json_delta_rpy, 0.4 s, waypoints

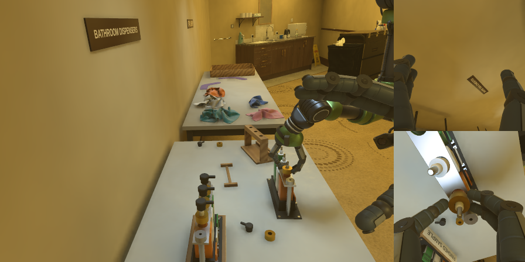R 424 -87 165, -2 0 -100, -93 38 2, 29, tips 0 -25 143, 12 20 146, -12 22 146. L 511 495 521, 96 28 -8, -25 64 -73, 126, tips 0 75 145, 12 -74 147, -12 -74 147. Base. Camera 626 767 653, 11 -92 -37, -99 -10 -7

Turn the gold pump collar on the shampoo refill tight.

{"right": {"position": {"x": 1.8, "y": 0.4, "z": 1.4}, "rotation": {"roll": 0.2, "pitch": -0.9, "yaw": 31.6}, "grip": 0.22, "thumb": {"thumb_x": 0.0, "thumb_y": 0.8, "thumb_z": -0.2}, "index": {"index_x": 0.0, "index_y": -1.1, "index_z": -0.2}, "middle": {"middle_x": 0.0, "middle_y": -0.1, "middle_z": -0.1}}, "left": {"position": {"x": 0.8, "y": -0.1, "z": -0.3}, "rotation": {"roll": 0.1, "pitch": 0.2, "yaw": 0.0}}, "base": {"forward": 0.0, "left": 0.1, "turn_left": 0.0}}
